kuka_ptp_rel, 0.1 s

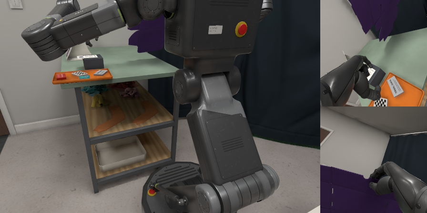R joints 66 30 -45 136 -1 -78 66, 475 -49 1279, 85 35 -39, 43 -5 90, 0, tips 14 41 123, 25 53 126, 6 53 126, -10 43 56, -22 42 51. L joints 18 67 -4 108 83 -58 -13, 477 369 998, 23 -13 -96, -83 48 -27, 40, tips 15 -9 116, 15 -84 117, 6 -43 74, -10 -40 66, -21 -39 60. Torso joints 305. Base. Camera -610 444 1148, 82 -35 -44, -38 -93 2

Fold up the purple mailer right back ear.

R: PTP_REL {A1 0.20, A2 -0.35, A3 -0.24, A4 -0.06, A5 -0.17, A6 -0.29, A7 -0.10}
R: SET_index({index_x 0.5, index_y 2.3, index_z 1.0})
L: PTP_REL {A1 -0.40, A2 0.09, A3 0.34, A4 -0.16, A5 0.33, A6 0.15, A7 -0.34}
L: GRIP(39.6)
SET_base({forward 0.2, left -0.8, turn_left 0.06})
